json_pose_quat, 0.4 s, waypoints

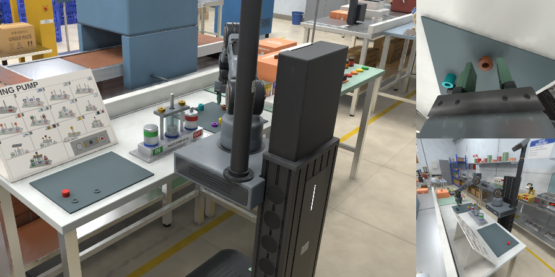R 465 -410 40, 0 0 -100, -88 -47 0, 42. Base. Camera -704 1057 730, 59 -69 -43, -75 -66 4
{"arm": {"position": [0.465, -0.410, 0.040], "rotation": [0.000, -0.858, 0.513, 0.000], "gripper": 0.042}, "base": [0.000, 0.000, 0.000]}

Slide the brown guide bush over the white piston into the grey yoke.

{"arm": {"position": [0.465, -0.410, 0.025], "rotation": [0.003, -0.858, 0.513, 0.001], "gripper": 0.018}}
